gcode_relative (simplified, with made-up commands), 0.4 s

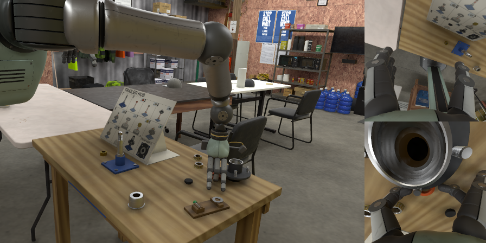R 586 -398 3, -1 0 -100, -90 -44 1, 50, tips 0 -35 130, 23 101 130, 0 33 132, -23 102 129. L 521 205 356, 0 0 -100, 0 -100 0, 126, tips 0 76 145, 23 -74 147, 0 -74 147, -23 -74 147. Base. Camera -287 -749 459, 84 48 -27, 51 -86 6

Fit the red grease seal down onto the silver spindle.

T1 G91 G1 X0.2 Y-0.5 Z-3.7 A0.0 B0.0 C0.0 S40.3
T1 M100 (thumb) 0.0 5.6 -2.7
T1 M100 (middle) 0.0 -5.0 -1.5
